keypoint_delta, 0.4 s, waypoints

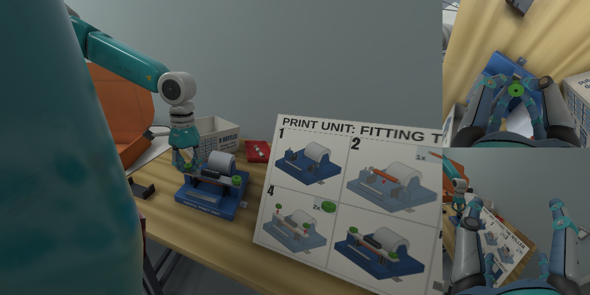R 385 -87 -18, -21 7 97, 92 36 18, 126, tips 0 -73 123, 72 0 123, 0 72 123, -72 0 123. L -97 247 362, 0 100 0, -85 0 53, 20, tips 0 17 122, 17 0 122, 0 -16 122, -16 0 121. Base. Head 54 27. Camera 335, 0 46 89, 100 0 0

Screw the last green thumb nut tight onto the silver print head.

R500500500 L500499500529501504472501498t500486493i477500487m500522487r518500490 B500500500 E499499
